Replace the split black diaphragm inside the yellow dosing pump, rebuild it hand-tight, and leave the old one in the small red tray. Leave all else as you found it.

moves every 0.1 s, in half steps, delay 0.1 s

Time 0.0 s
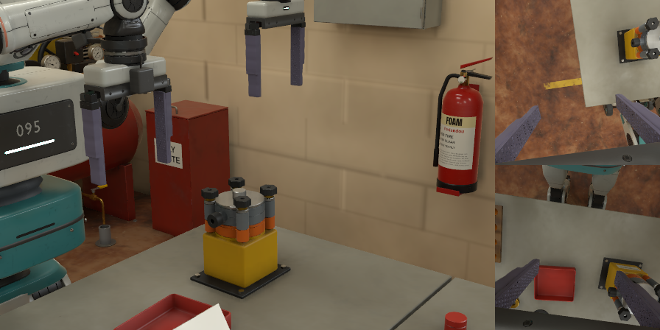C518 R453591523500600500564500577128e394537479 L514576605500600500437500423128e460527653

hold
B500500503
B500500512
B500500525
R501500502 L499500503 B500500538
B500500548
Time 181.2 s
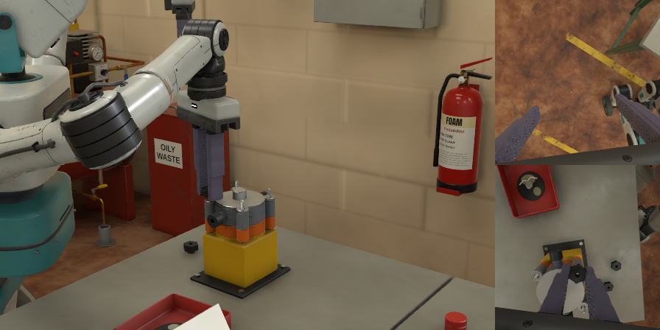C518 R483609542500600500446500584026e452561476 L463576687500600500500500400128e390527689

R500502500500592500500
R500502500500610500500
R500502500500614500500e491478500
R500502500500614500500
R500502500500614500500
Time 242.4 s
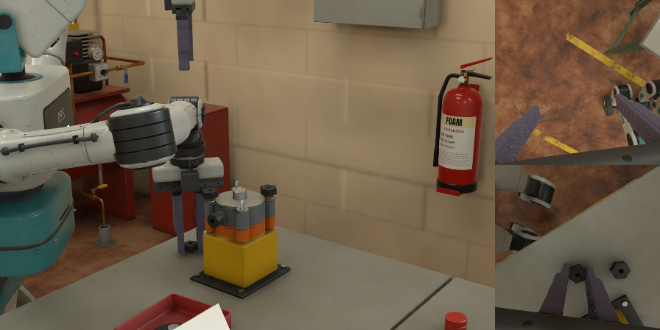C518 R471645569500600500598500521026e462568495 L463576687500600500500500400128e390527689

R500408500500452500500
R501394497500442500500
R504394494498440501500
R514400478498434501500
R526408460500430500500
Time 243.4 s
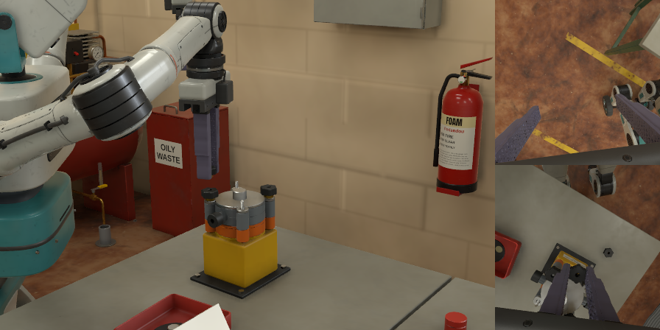C518 R483602551499600500526500597026e453554484 L463576687500600500500500400128e390527689

R553484417499442498500e481494471
R543500435499444498500e492512477
R530524454497450499500e498522481
R517532475497466499500
R506528493500482500500
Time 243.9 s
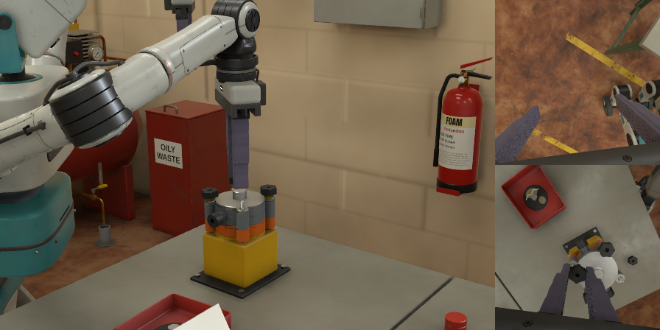C518 R496601531500600500473499596026e449555476 L463576687500600500500500400128e390527689

R500516500
hold
hold
hold
R500502500
R500506500
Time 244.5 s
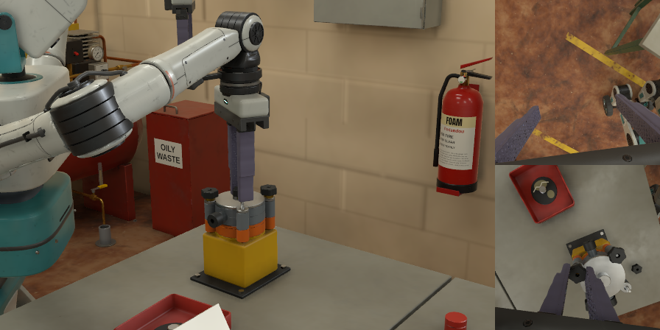C518 R496605530500600500466499594026e449557474 L463576687500600500500500400128e390527689

R500508500
R501510502
R501510502
R500510500
R500508500
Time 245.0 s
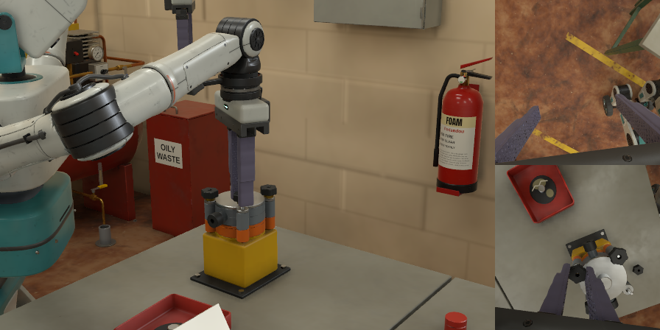C518 R496607530500600500466500594026e450558474 L463576687500600500500500400128e390527689

R500508500
R500506500
R500504500500500500500
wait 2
R500504500500548500500
R500504500500596500500
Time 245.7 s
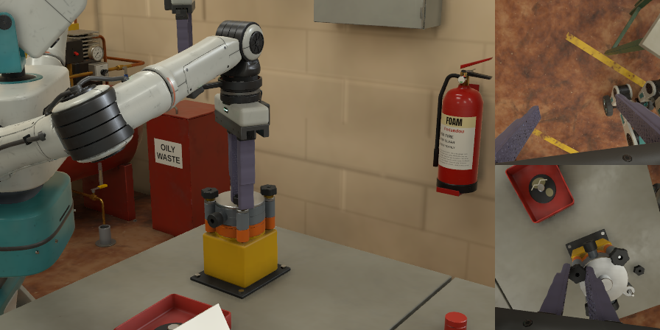C518 R496608530500600500466500594026e450559474 L463576687500600500500500400128e390527689

R500504500500614500500e494484501
R500504500500616500500
R500504500500616500500
R500504500500616500500e495484502
R500504500500616500500
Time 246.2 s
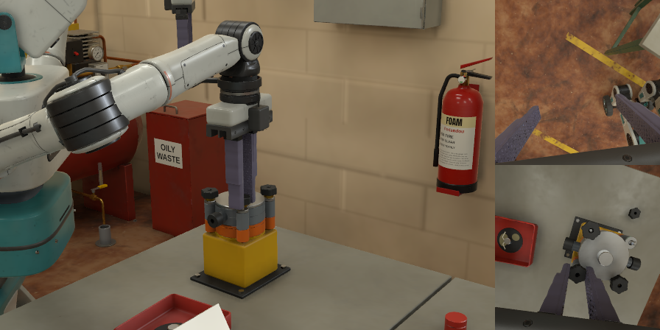C518 R496608530500600500561500579026e448555474 L463576687500600500500500400128e390527689

R500504500500616500500
R500504500500614500500e493482503
R500504500500614500500
R500504500500616500500
R500504500500616500500
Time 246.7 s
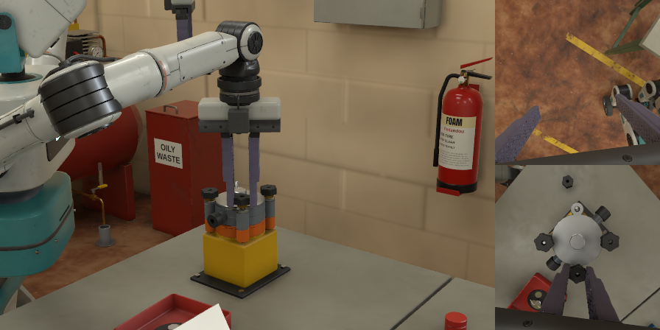C518 R496608530500600500599500483026e446551475 L463576687500600500500500400128e390527689

R500504500500616500500e492480506
R500504500500616500500
R500506500500616500500
R500506500500616500500e492480506
R500506500500616500500
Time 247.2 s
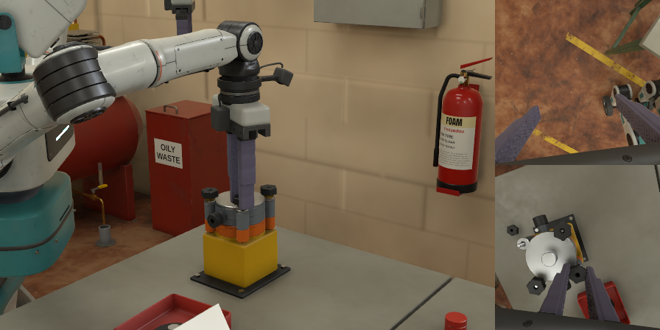C518 R496608530500600500530500405026e444546476 L463576687500600500500500400128e390527689

R500506500500616500500
R500506500500614500500e489478509
R500506500500614500500
R500506500500616500500
R500506500500616500500
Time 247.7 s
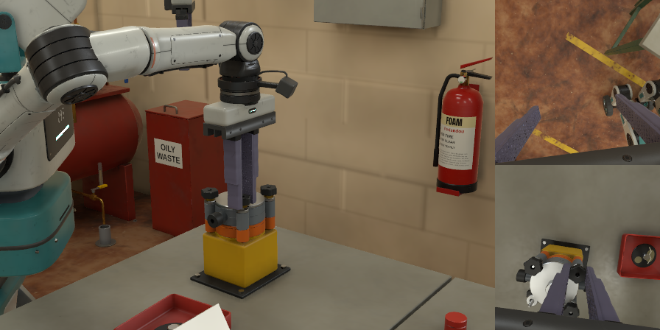C518 R496608530500600500429500429026e442540479 L463576687500600500500500400128e390527689

R500506500500616500500
R500506500500608500510e493490505
R500506500500568500500
hold
hold
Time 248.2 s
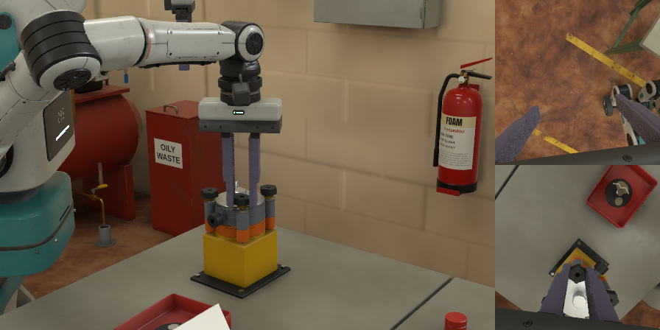C518 R496608530500600500401500516026e440536481 L463576687500600500500500400128e390527689

hold
hold
hold
hold
R500498500500452500500
R500498500500404500500
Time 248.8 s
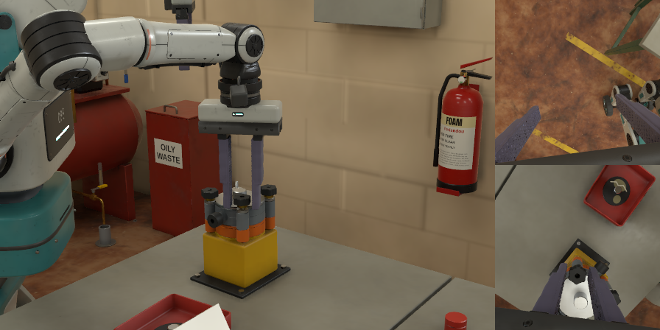C518 R496609530500600500401500517036e440536481 L463576687500600500500500400128e390527689

R500500500500388500500
R500500500500386500500
R500500500500386500500
R502500499500386500500e507518490
R500500500500386500500
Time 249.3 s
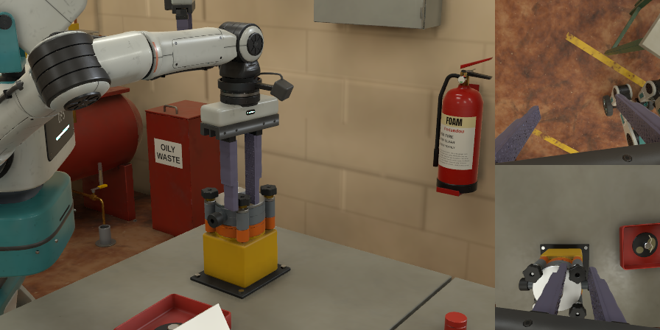C518 R496609530500600500433500426036e443543477 L463576687500600500500500400128e390527689

R500500500500386500500
R500500500500384500500
R500500500500386500500e506516493
R500500500500386500500
R500500500500386500500
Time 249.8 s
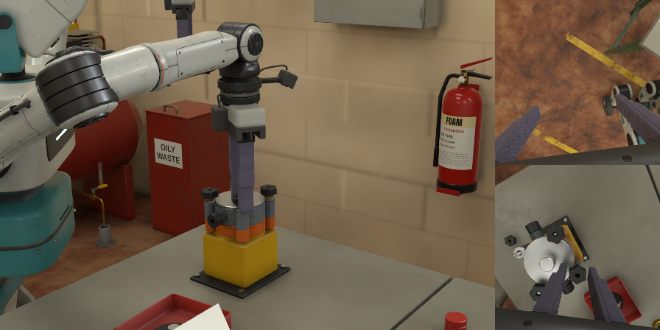C518 R497609530500600500535500406036e445548475 L463576687500600500500500400128e390527689

R500500500500386500500
R500500500500386500500e505512498
R500500500500386500500
R500500500500386500500
R500500500498386501500
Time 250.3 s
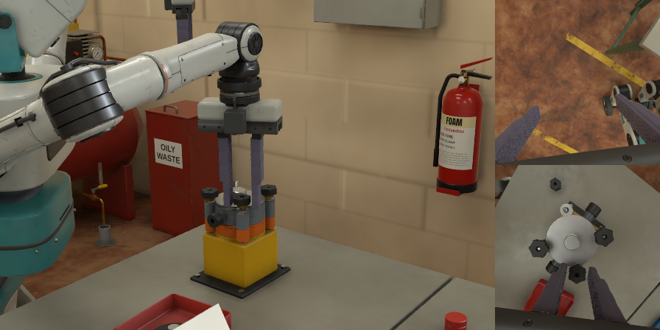C518 R496609530501600500599499488036e447553474 L463576687500600500500500400128e390527689

R500500500498384501500e505510502
R500500500500384500500
R500498500500386500500
R500500500500386500500
R500500500498386501500
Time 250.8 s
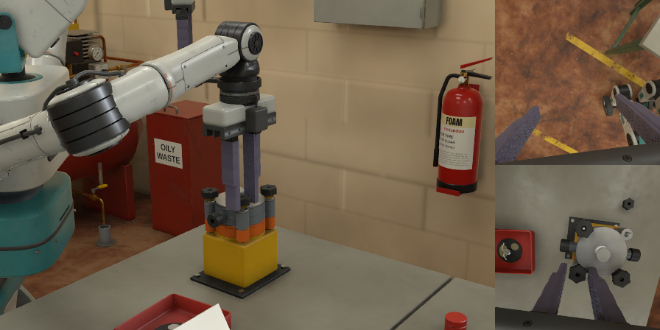C518 R496608530501600500556500583036e449557474 L463576687500600500500500400128e390527689

R500500500498386501500e505508502
R500500500500394500464
R500500500500434500500
hold
R500500500500496500500
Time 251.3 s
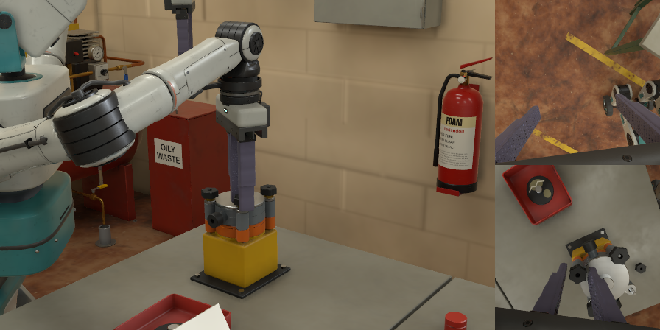C518 R496608530500600500467500594036e450560474 L463576687500600500500500400128e390527689

R500500500500500500500
hold
R500500500500508500500
R500500500500548500500
R500500500500592500500e494486501
